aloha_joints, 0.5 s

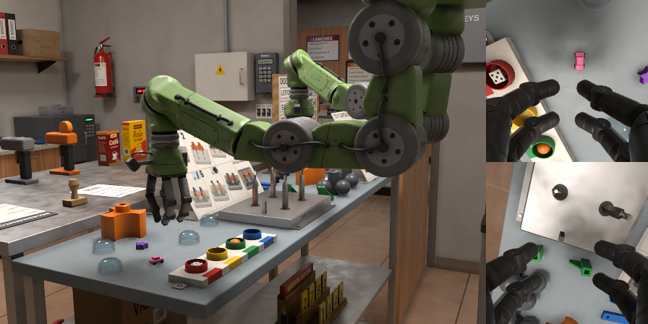R joints 29 8 88 21 111 158 63, 501 -425 1046, 0 0 -100, 94 34 0, 53, tips 18 -35 147, 18 35 147, -18 35 146, -18 -35 146. L joints 0 -2 78 37 119 149 -85, 540 199 964, -1 0 -100, 92 -40 -1, 16, tips 19 17 145, 18 -15 145, -18 -15 145, -18 16 145. Torso joints 723. Base. Camera -114 1048 1241, 48 -86 -15, -88 -48 -2
[0.006, -0.040, 1.355, 0.650, 2.075, 2.604, -1.481, 0.12, 0.019, 0.017, 0.145, 0.018, -0.015, 0.145, -0.018, -0.015, 0.145, -0.018, 0.016, 0.145, 0.499, 0.134, 1.538, 0.362, 1.943, 2.758, 1.093, 0.42, 0.018, -0.035, 0.147, 0.018, 0.035, 0.147, -0.018, 0.035, 0.146, -0.018, -0.035, 0.146, 0.723, 0.000, 0.000, 0.000]

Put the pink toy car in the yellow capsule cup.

[0.071, 0.133, 1.109, 0.657, 2.200, 2.439, -1.418, 0.16, 0.019, 0.018, 0.146, 0.018, -0.018, 0.147, -0.018, -0.018, 0.147, -0.018, 0.018, 0.147, 0.500, 0.131, 1.542, 0.361, 1.942, 2.759, 1.091, 0.43, 0.018, -0.035, 0.146, 0.018, 0.035, 0.147, -0.018, 0.035, 0.146, -0.018, -0.035, 0.146, 0.723, 0.000, 0.000, 0.000]
